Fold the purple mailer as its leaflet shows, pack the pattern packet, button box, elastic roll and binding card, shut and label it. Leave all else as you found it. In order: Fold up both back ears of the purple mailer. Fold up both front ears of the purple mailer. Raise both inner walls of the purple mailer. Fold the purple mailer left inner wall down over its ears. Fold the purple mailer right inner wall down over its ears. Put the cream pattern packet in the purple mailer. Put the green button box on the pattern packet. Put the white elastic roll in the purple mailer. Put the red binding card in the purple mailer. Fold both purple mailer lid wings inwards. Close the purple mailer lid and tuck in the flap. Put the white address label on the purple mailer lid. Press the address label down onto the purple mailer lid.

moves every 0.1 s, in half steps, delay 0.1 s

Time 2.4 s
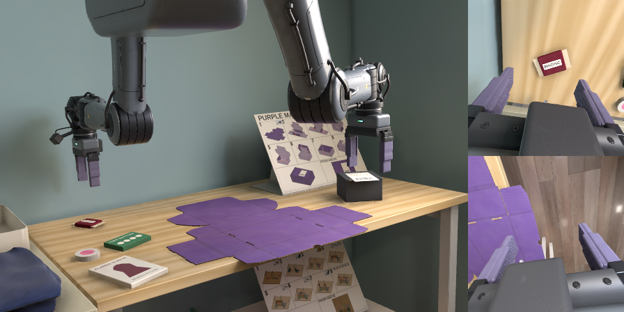C510 R582565564500600500555500417094e539514484 L394580627500600500555500417094e442530550

hold
E492500
E472500
E442500
E410501
E381501
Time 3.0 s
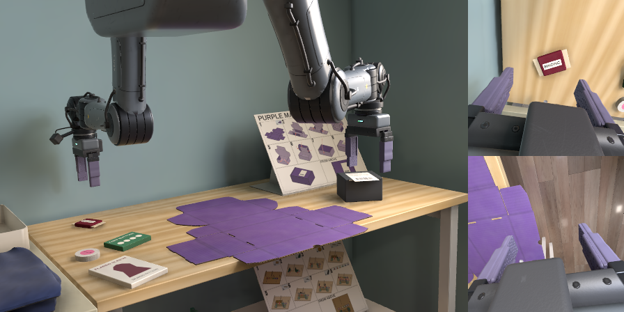C510 R582565564500600500555500417094e539514484 L394580627500600500555500417094e442530550

E361501
E350501
E349501
E358501
E377501
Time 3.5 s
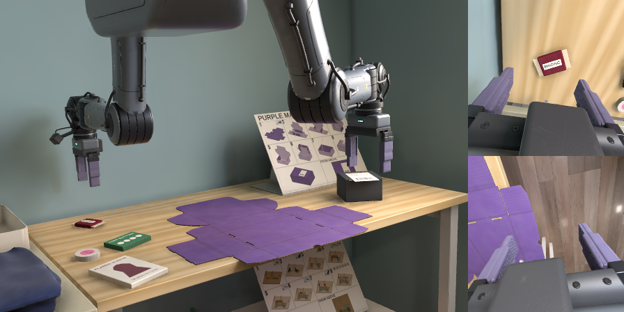C510 R582565564500600500555500417094e539514484 L394580627500600500555500417094e442530550

E404501
E438501
hold
hold
hold
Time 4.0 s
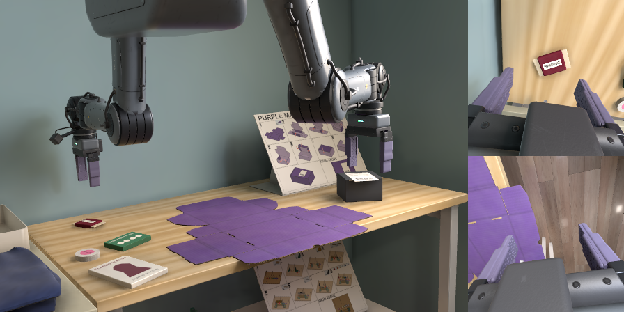C510 R582565564500600500555500417094e539514484 L394580627500600500555500417094e442530550

hold
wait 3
R500496500 L500496500
R500484500e500484500 L500484500e500484500
R500468500e500466500 L500468500e500466500
R502454501e500456500 L500454500e500456500
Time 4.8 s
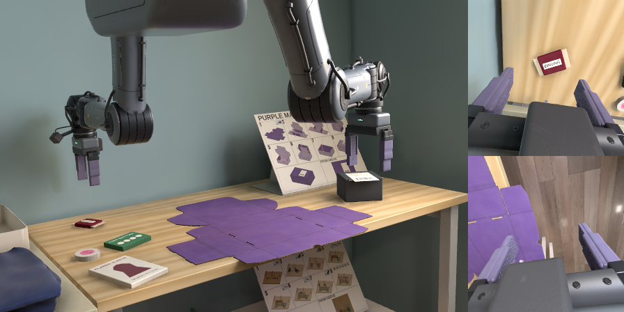C510 R582564563500600500555500417094e539513484 L394579627500600500555500417094e442529550

R500446500e500458500 L500446500e500458500
R500452500e500460500 L500452500e500460500
R500462500e500460500 L500462500e500460500
R500462500e500460500 L500462500e500460500
R500460500e500460500 L500460500e500460500
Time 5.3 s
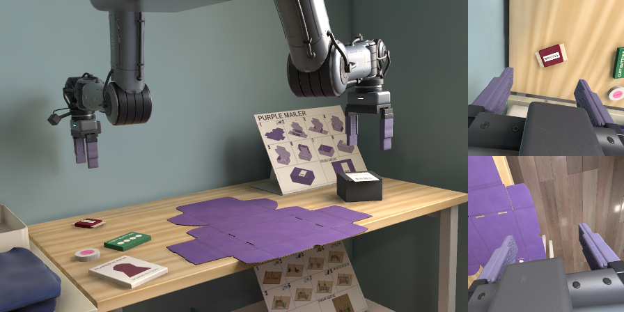C510 R582551564500600500555500417094e540501484 L394566627500600500555500417094e442517550

R500462500e500460500 L500462500e500460500
R498468499e500460500 L500468500e500460500
R500478500e498466499 L500478500e500466500
R500492500
hold
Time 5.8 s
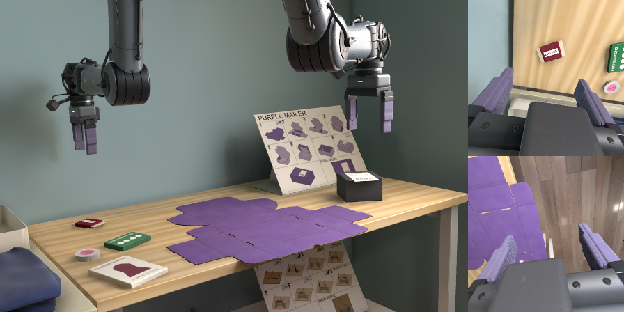C510 R582542564500600500555500417094e540491484 L394557627500600500555500417094e442506550

hold
hold
hold
hold
L501498503
L500494507501500503500
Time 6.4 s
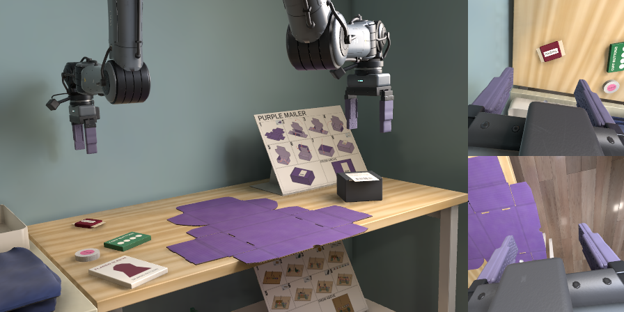C510 R582542564500600500555500417094e539491484 L394557627500600500555500417094e442506550

L500490514501498506500
L501486520503498507500
L503480524503498507500
L504476529503498509500
L508474534504498512500
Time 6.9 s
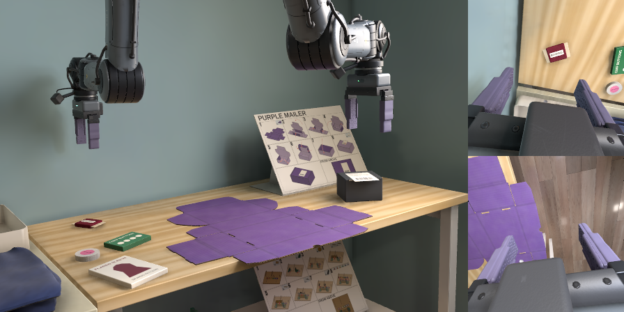C510 R582542564500600500555500417094e539491484 L395553632494600502557505418094e439506550

L512470537506498513500
L517470540507498514500e476496503
L523470542509498516500e475494505
L531470540509498516500e469492503
L538470537509498516500e464490503
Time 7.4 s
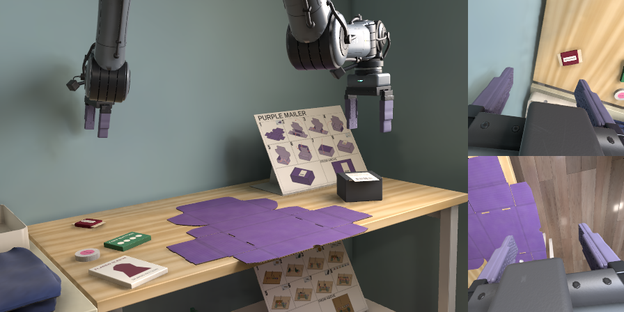C510 R582542564500600500555500417094e539490484 L399545643480598508557518420094e431505551

L546474536512500515500e460490502
L555480532512504515500e460488502
L567490533512516515500e459486507
L580502535510532517500e460484509
L596514529509546516500e461484512
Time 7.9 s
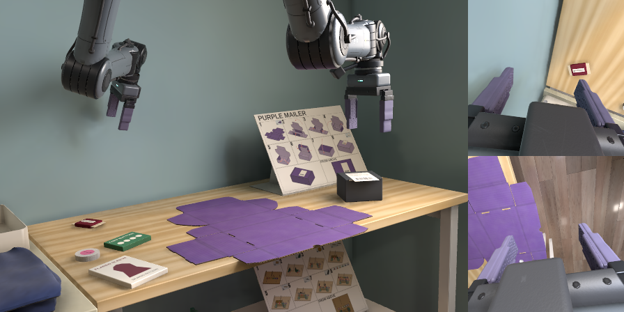C510 R582542564500600500555500417094e539490484 L417540653465591522542536417094e417500553

L608528515507554512500e461482512
L614544492502556511500e461480512
L615556464497558508500e461478515
L621558439491556506500e472482517
L624546419487550506500e489488524
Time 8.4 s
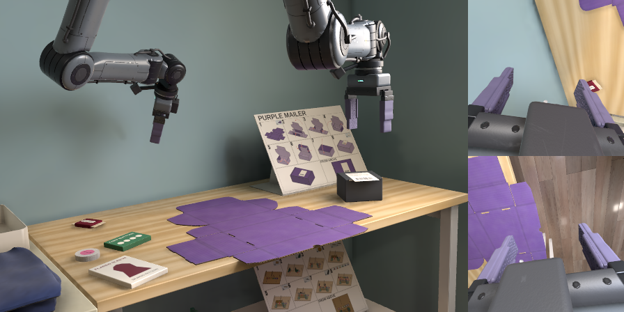C510 R582542564500600500555500417094e540490484 L445551649471588538497539408094e408495557

L620534407488544507500e501494527
L607526398489542509500e504496529
L591524390490540508500e507496529
L580516399495526497500e506494531
L572504428502502479500e505492528
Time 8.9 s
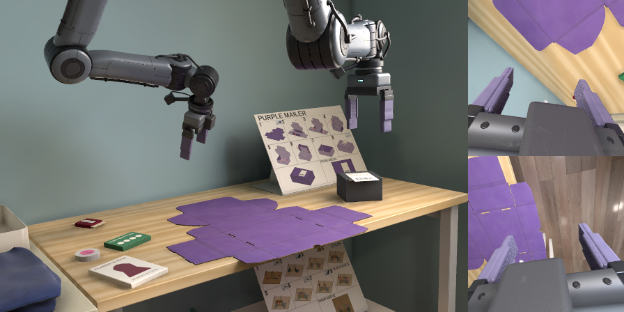C510 R582542564500600500555500417094e540490484 L476560619482590540458530414094e406491568

L567494454502484468500e508494524
L562488462500476464500e509496523
L557488459497474464500e507494522
L548490453493474467500e507492522
L542490451490472469500e506492523
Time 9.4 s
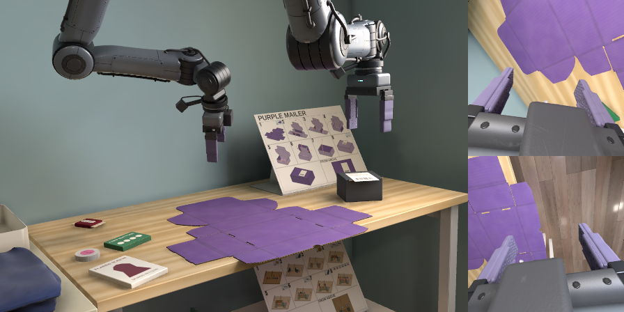C510 R582542564500600500555500417094e540491484 L490558608500592539484538409094e407489574

L533492450487472472500e504490522
L526494447485472476500e503490524
L520496446482472476500e503490524
L512496446482472481500e502490523
L504496447481472485500e503490521
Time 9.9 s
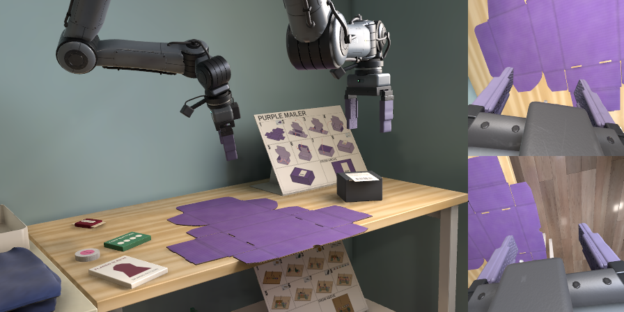C510 R582542564500600500555500417094e539490484 L498555592515595528520524405094e409486582

L501496448480472487500e503488521
L496498449481474489500e503488521
L490498450480474494500e503488521
L485496454479472496500e504488519
L483496457481474497500e502486518
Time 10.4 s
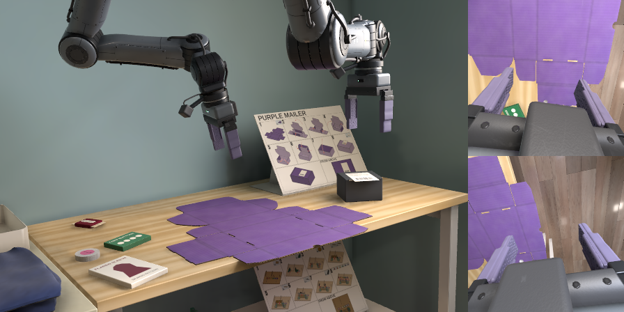C510 R582542564500600500555500417094e539490484 L497554579518597515544506410094e409483587

L479498459483476501500e501488517
L477498463484476502500e503490514
L476498467486476503500e503490514
L477498470485478504500e503490514
L477498473487480506500e504490512
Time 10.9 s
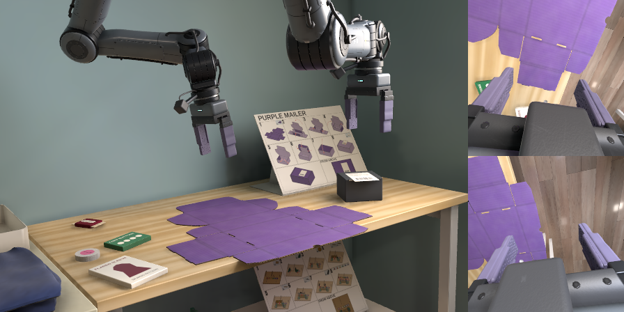C510 R582542564500600500555500417094e539491484 L491554569515599504563494423094e409480591

L477498477489482505500e502492511
L477498477491484506500e499494512
L479498481492486504500e503492507
L483496486494486506500e503494509
L482498488494488506500e503496507
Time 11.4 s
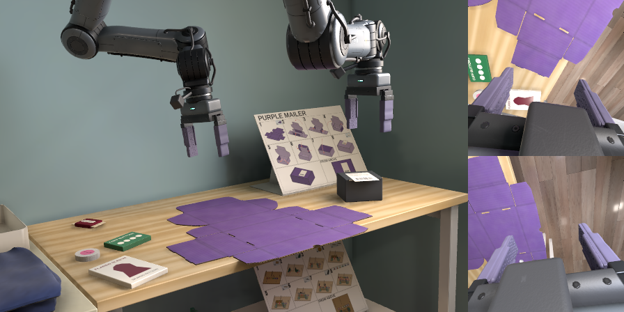C510 R582542564500600500555500417094e539490484 L484553562509600497576491436094e410477594

L488498489495492504500e499496504
L489500491496494502500e501496503
L493500496499496502500e501498503
L497498498499496502500
L498498499
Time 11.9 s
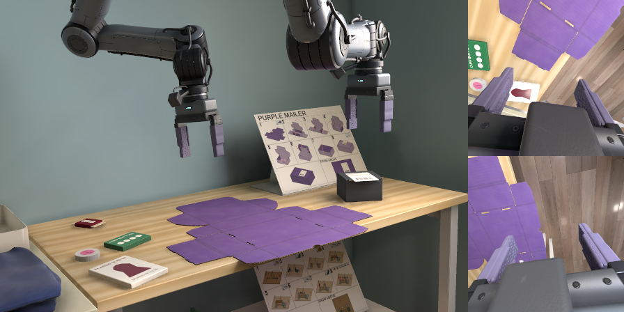C510 R582542564500600500555500417094e539491484 L482553560507600495580491441094e410476595

L500500500500500500500
hold
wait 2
R499508494
R499524480500498500500
R497544462501494498500
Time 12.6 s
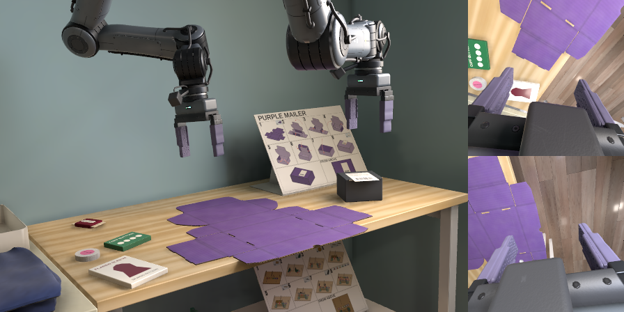C510 R582542563500600500555500417094e539491483 L482552560507600495580491441094e410476595

R493564442502490497500
R485580425504488498500
R475588408503486499500e471540413
R462588395502482501500e468538404
R450586384503480502500e459534396
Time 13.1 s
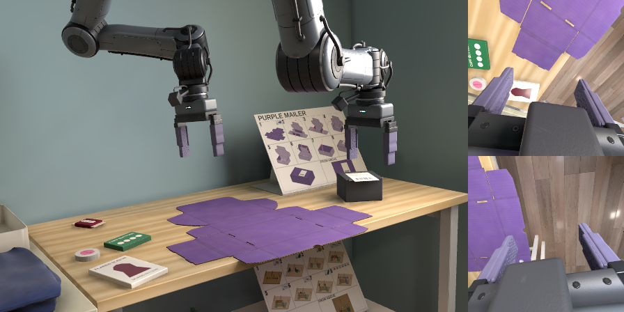C510 R578560546502600502563501422094e533500467 L481552560507600495580491441094e410476595

R439578382504480505500e455526395
R435562389504480508500e458516402
R435548399503482507500e461508414
R441534415502484508500e467502427
R454522436500488507500e476498450
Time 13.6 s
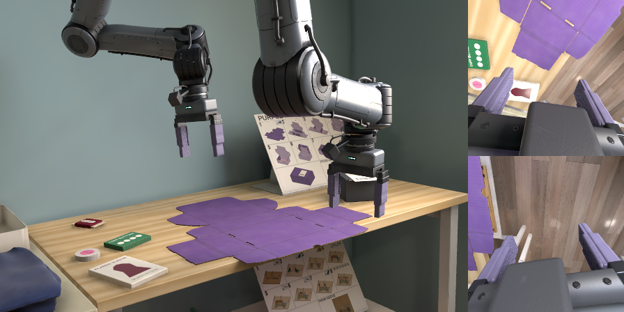C510 R562579516497600505576506436094e522506439 L482552560507600495580491441094e410476595

R471512461499492504500e484498470
R487506484
hold
hold
hold
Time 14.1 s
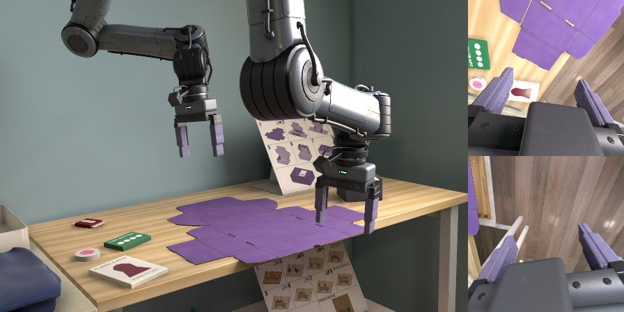C510 R555582506493600505580508441094e519506431 L482552560507600495580491441094e410476595

hold
B502499503
B505497510
B509495518
B513493527
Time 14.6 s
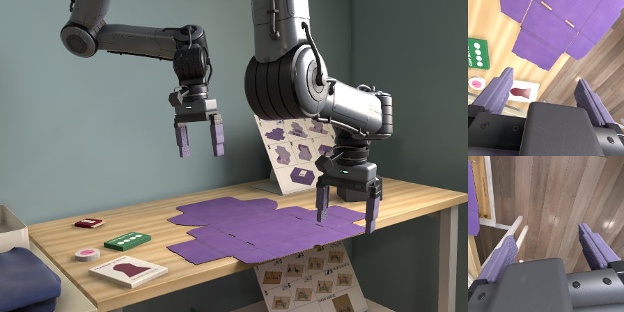C510 R556583508493600505581508442094e520506432 L482552561507600495581491443094e409476594

B517491535
B521488542
B525486548
B528485555
B531484561
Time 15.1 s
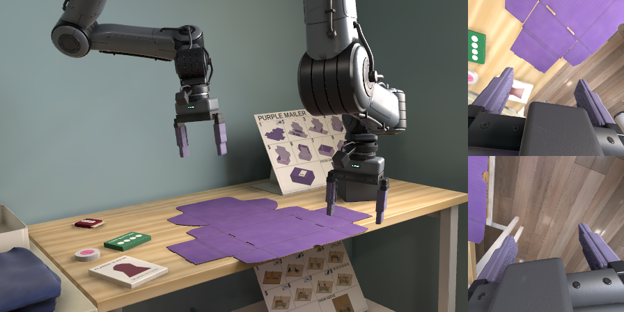C510 R565583522493600504589508456094e539506440 L483552562508600496589491456094e406476586

B533483567
B535482571
B538481574
B540480578
B540480580
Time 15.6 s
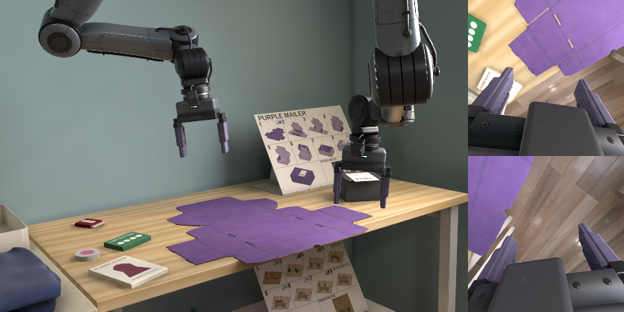C510 R573583549492600501598508481094e569506462 L483552566509600498598491481094e403476569

B541480581
B541480581
B541480581
B541480580
B540480578
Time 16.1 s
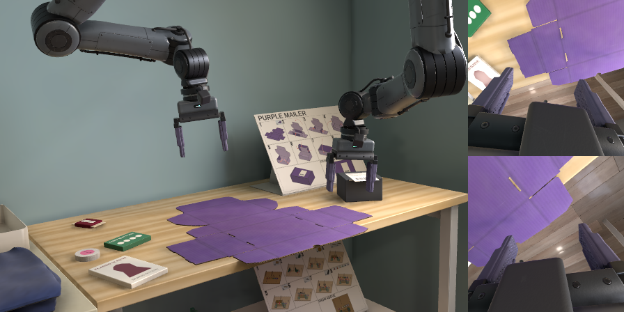C510 R573583581492600499599508512094e596506498 L482552570509600501599491512094e406476548

B538481575
B535482571
B533483566
B531484561
B528485556
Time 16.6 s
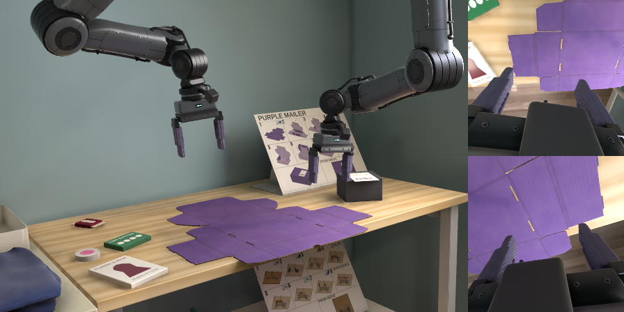C510 R565583609492600497592508539094e610506536 L481552574508600503592491539094e414476531

B524487549
B521489542
B517491535
B513492527
B509494519
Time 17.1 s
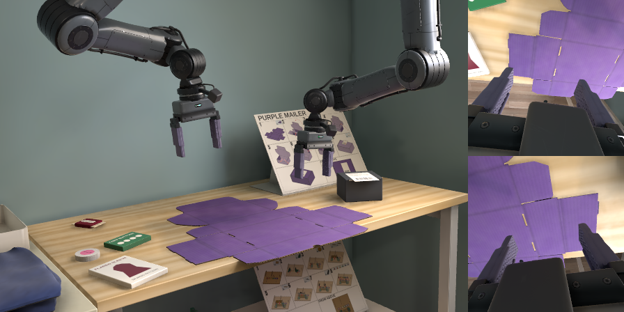C510 R557582625493600496584508553094e613506562 L479552576507600505584491553094e421476522

B506497511
hold
hold
hold
hold
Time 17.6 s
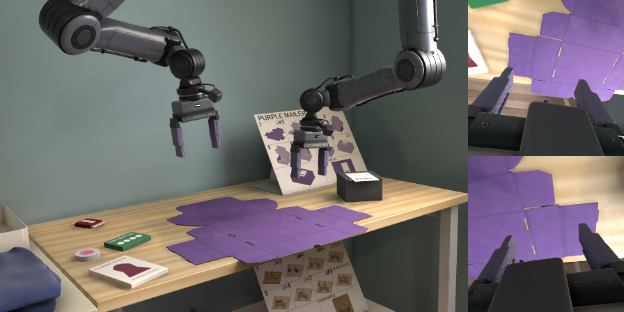C510 R555583627493600495583508556094e613506567 L479552576507600505583491556094e422476520

hold
R503500497500500500460 L502538500500500500460
R507500496500502500460 L504578499500502500460
R512500495500502500460 L507592496500502500460
R509500496500502500500 L504590499
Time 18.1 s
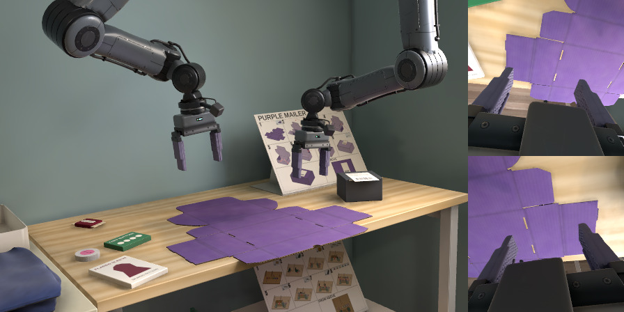C510 R556583626493600495583508555094e614506567 L480563576507600504583492555094e425478517

R507500496500502500460 L504590501502502500460
R507500496500502500470 L505584497500502500468
L505552497
R502500499 L500518500
hold
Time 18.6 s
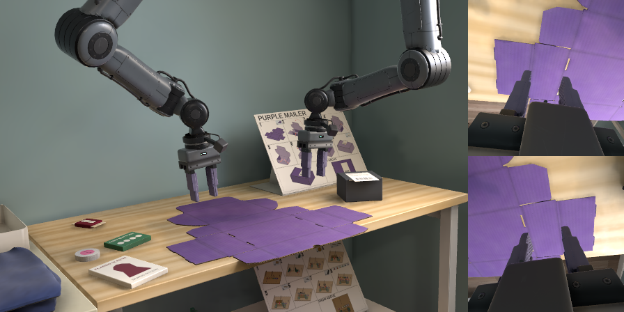C510 R558582625493600495584509554045e615506565 L481582576507600504584492554044e431483515

hold
hold
hold
R485534519 L489534520
R470570538 L477570542e518526535
R469580550500500500500 L472580553502502500500
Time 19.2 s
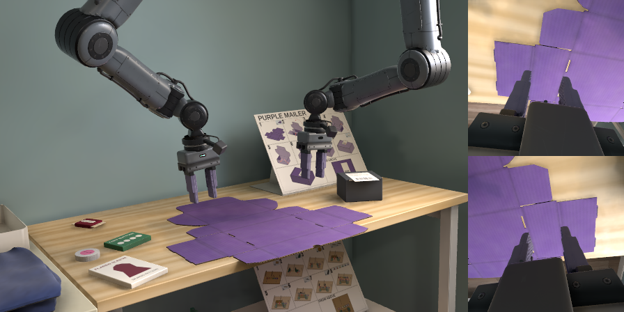C510 R556586626493600495584509554045e615506568 L480586577507600504584492554044e432484516

R468580544 L472578546
R474576530 L482574531
R483564518 L490564522
R494546509 L496546509
R500526502 L500526502
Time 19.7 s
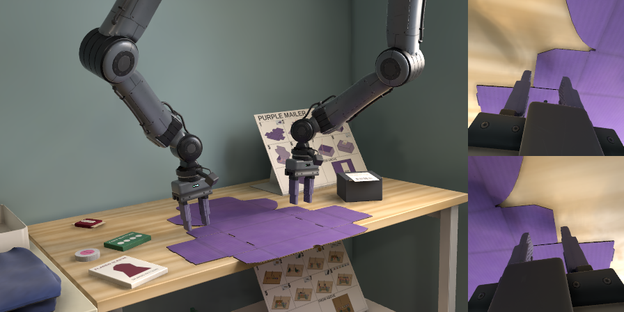C510 R549606636493600495584509554045e607504587 L474606588507600505584491554044e440492527

R498510500 L500510500
hold
hold
R485502492 L511502507
R476500488 L517500515
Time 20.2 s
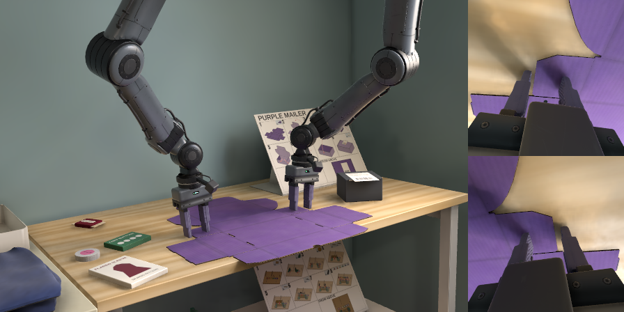C510 R549610637493600495584508554045e605504589 L474610588507600504584492554044e442494529

R478500488500498502500 L519498515
hold
R489498495 L511496507
R489494495 L511492507
R487484493 L510484509
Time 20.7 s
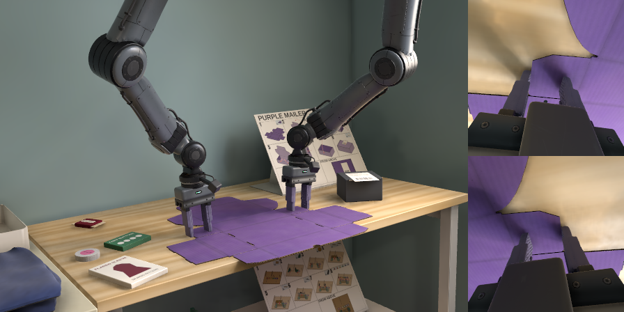C510 R547610636494600496584507554046e604504589 L475610589506600504584493554046e442494530

R488476491 L512474509503500495500
R483464487497498505500 L519460513
R473452483496498507500 L527450517506500493500e484490492
R459448473493500513500 L541446525509500488500
R445450463489500518500 L555448535513500483500
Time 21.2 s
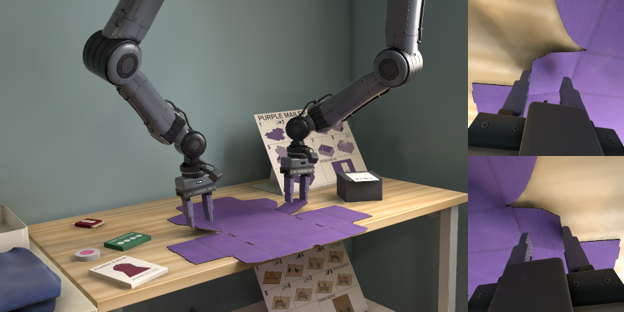C510 R545600634492600495584509554047e606505583 L477600591507600505584491554047e439492527

R433468454486498521500 L571464545514500479507
R424492450486498521500 L580486549514500477500
R423518447489498520500 L584514552516500477500
R503502503500500500500 L489506493500500502510
R530504520 L441510463492500515505
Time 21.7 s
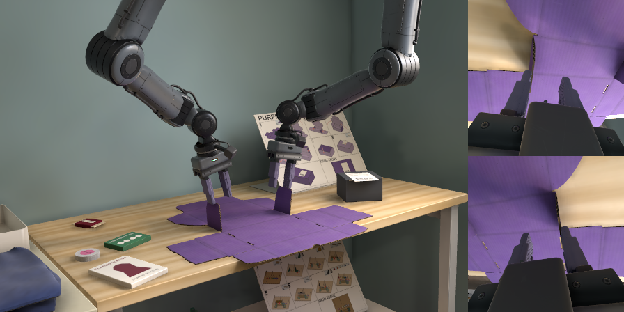C510 R531590626482598488582521552043e600505576 L493590601520597512582477552041e443494529

hold
hold
hold
hold
R524502512502500499500 L477500484500500502500
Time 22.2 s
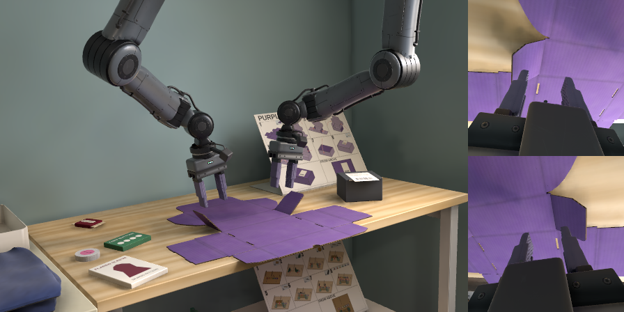C510 R535590628485598489583519553045e601506577 L486591597514599509583484553046e440493527

R548506529505500497500 L460502471
R550514529503498497500 L460512471497500503500
R537524524503498495500 L473524483
R519534515 L487534495500500502497
R504540501503500497500 L500536498500500502500e511506515
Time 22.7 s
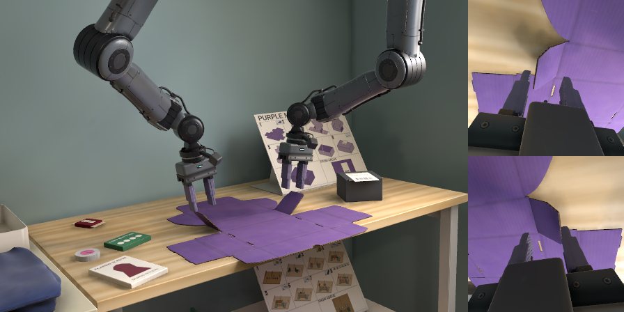C510 R544593634487599492583515554045e606506580 L478594591512599508583486554046e437490524

R486524490500500500500 L513520507
R475502483499500504500 L517502515500500498500
R468488480497500505500 L525490515503500495500
R467482475494500507500 L531480518506500493500
R458478471493500511500 L543478527507500489500
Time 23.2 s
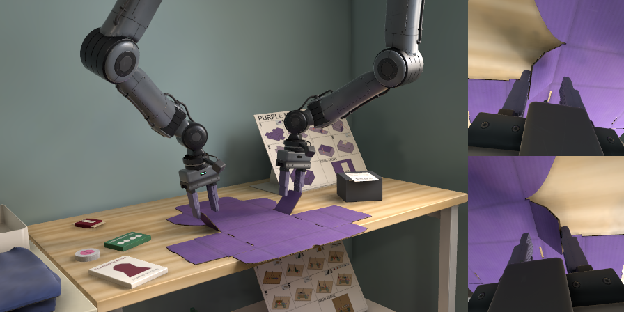C510 R539597631486599491583517554045e604505580 L483597594513599509583484553046e440492527

R447482466492500515500 L553482534508500485500
R443500465493500513500 L557500537507500487500
R447518466494500509500 L553518536506500491500
R461530474 L541530527503500495500
R473536483 L527536515
